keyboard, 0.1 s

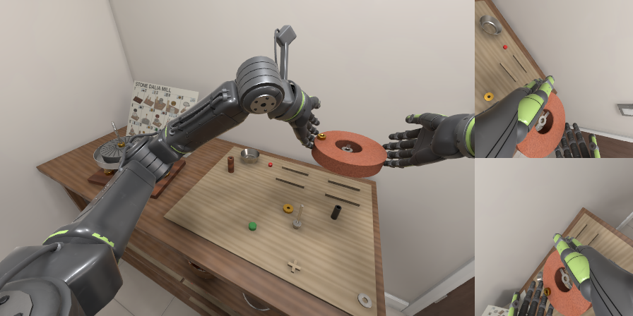R 268 170 350, -67 16 73, 64 63 44, 30, tips 56 104 74, 27 144 96, 4 154 102, -17 144 98, -40 122 86. L 225 171 371, 98 17 -11, 2 -63 -78, 30, tips 55 -104 74, 27 -144 97, 5 -153 102, -18 -145 98, -40 -123 85. Base. Head 28 36. Camera 529, 0 58 81, 100 0 0

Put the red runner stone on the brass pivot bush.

R> a6 f1 s7 x1 L> a6 f1 s6 x1
